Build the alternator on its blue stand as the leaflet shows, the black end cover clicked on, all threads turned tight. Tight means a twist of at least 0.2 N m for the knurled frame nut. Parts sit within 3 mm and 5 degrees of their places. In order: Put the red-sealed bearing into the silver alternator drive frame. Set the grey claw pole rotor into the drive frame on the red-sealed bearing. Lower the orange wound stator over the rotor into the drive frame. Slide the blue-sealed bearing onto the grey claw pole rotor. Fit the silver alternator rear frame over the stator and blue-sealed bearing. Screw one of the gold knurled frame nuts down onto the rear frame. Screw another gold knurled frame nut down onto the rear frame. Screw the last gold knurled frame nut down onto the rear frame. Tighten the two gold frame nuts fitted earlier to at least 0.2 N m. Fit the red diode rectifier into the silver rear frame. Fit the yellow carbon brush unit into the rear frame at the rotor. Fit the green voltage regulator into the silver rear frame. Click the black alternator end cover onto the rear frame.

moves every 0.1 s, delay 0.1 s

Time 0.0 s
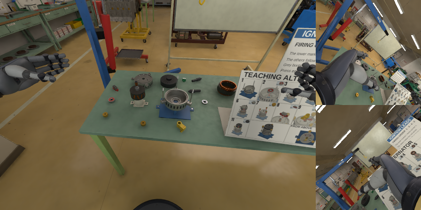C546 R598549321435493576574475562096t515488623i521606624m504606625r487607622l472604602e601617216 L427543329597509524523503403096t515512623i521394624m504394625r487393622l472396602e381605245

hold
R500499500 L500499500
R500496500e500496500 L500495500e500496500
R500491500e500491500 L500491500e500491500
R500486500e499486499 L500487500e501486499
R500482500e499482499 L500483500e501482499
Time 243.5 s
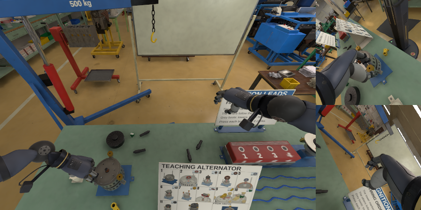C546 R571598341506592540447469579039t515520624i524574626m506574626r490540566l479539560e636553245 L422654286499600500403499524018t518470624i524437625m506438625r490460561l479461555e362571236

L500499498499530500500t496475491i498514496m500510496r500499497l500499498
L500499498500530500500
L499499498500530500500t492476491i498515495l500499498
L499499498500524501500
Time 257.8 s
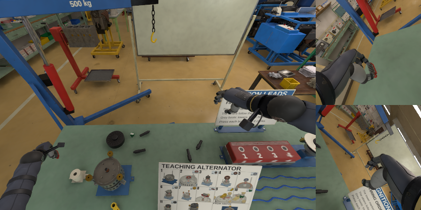C546 R571598341506592540447469579039t515520624i524574626m506574626r490540566l479539560e636553245 L349677324487599509560515421016t515475624i516434625m506455563r490457556l478458551e396619227

L524491493506517508500
L524490493505517508500
L525490492504517508500
L526490492503517507500
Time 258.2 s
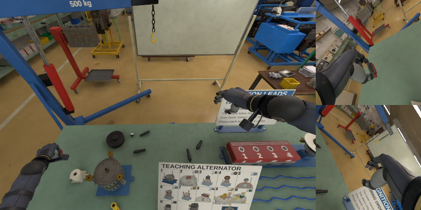C546 R571598341506592540447469579039t515520624i524574626m506574626r490540566l479539560e636553245 L360673322479595521536528411016t515475624i516434625m506455563r490457556l478458550e395617214

L526489493502518507500
L526488493500519506500
L527489493498519505500
L528489493498519504500
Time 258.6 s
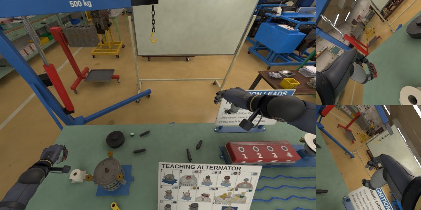C546 R571598341506592540447469579039t515520624i524574626m506574626r490540566l479539560e636553245 L371668319476593529508531405016t515475624i516434625m506455563r490457556l478458550e390610206

L528489493498519504500
L527488493497519505500
L527488493497518505500
L528488493497519504500
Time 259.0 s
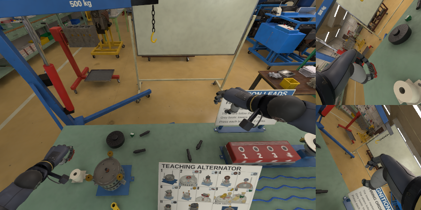C546 R571598341506592540447469579039t515520624i524574626m506574626r490540566l479539560e636553245 L383663316478592532479527406016t515475624i516434625m506455563r490457556l478458550e379598204

L527488493496519503500
L527488494496519503500
L527488494496519503500
L527488493495519503500
